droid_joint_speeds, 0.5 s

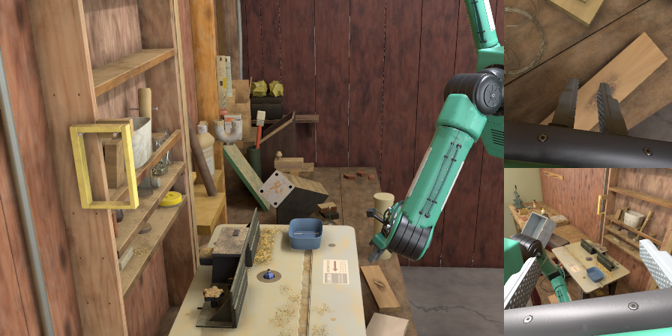R joints 76 13 -14 97 -59 85 -27, 465 -50 1010, -36 93 -9, 90 37 22, 110. L joints -8 36 -39 107 -5 -63 -115, 411 270 144, 47 12 -87, 23 -97 -1, 22. Torso joints 836. Camera -904 1416 1069, 84 -44 -32, -48 -88 -5

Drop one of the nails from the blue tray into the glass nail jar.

[0.00, 0.00, 0.00, 0.00, 0.00, 0.00, 0.00, 0.00, -0.14, 0.31, 0.33, 0.61, 0.27, -0.47, 0.12, 0.80, -0.001]
